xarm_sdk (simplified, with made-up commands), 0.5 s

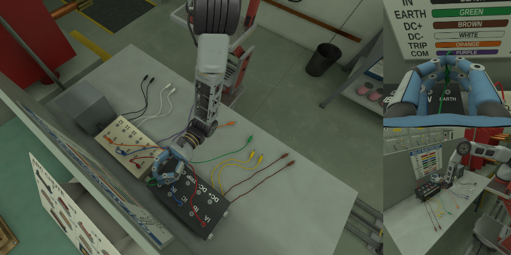R 818 331 191, 100 1 0, 1 -100 0, 0, tips 18 -6 143, 18 4 143, -18 10 144, -18 -11 144. Base. Camera 862 500 830, -36 -28 -89, -64 77 1
arm.set_servo_cartesian([817.7, 331.2, 191.3, -120.6, -89.8, -58.7])
arm.set_gripper_position(0)
arm.move_thumb(18.4, -5.8, 143.1)
arm.move_index(18.4, 3.5, 142.7)
arm.move_middle(-18.4, 10.2, 143.9)
arm.move_ring(-18.4, -10.6, 143.8)
base.move(0.0, 0.0, 0.0)

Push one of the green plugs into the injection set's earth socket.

arm.set_servo_cartesian([822.0, 331.1, 180.5, -30.9, -89.7, -148.8])
arm.move_thumb(19.0, 19.9, 125.6)
arm.move_index(18.4, -32.2, 113.7)
arm.move_middle(-18.4, -30.6, 114.5)
arm.move_ring(-18.4, 31.4, 113.8)
